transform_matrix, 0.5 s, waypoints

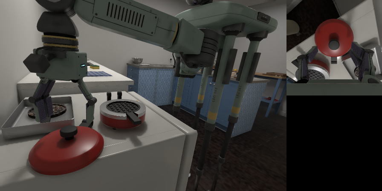R 808 226 940, 0 0 -100, 86 -50 0, 95. Base. Camera 805 571 1094, -48 -83 -29, -88 48 8
matrix: 0.504 0.864 0.003 0.808 0.864 -0.504 0.002 0.226 0.003 0.001 -1.000 0.940; gripper: 0.095
base: 0.000 0.000 0.000

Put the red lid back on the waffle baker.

matrix: 0.504 0.864 0.002 0.808 0.864 -0.504 0.002 0.227 0.003 0.001 -1.000 0.915; gripper: 0.050
